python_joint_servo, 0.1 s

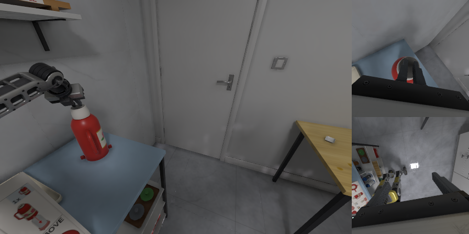R joints -7 128 33 83 -52 113 -165, 343 -399 529, 0 0 -100, 0 -100 0, 110. L joints 68 76 -54 80 -124 71 43, 522 606 310, 52 41 -74, 64 -77 2, 14. Torso joints 469. Base. Head 16 31. Camera 124 22 566, 82 24 -51, 28 -96 0
right.servo_j([-0.123, 2.240, 0.577, 1.446, -0.899, 1.978, -2.879])
right.gripper.move(0.110)
left.servo_j([1.179, 1.335, -0.939, 1.399, -2.170, 1.233, 0.743])
left.gripper.move(0.014)
torso.move(0.469)
base.move(0.000, 0.000, 0.000)
head.move(0.284, 0.542)

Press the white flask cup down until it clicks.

left.servo_j([1.153, 1.315, -0.958, 1.361, -2.157, 1.212, 0.735])
torso.move(0.468)
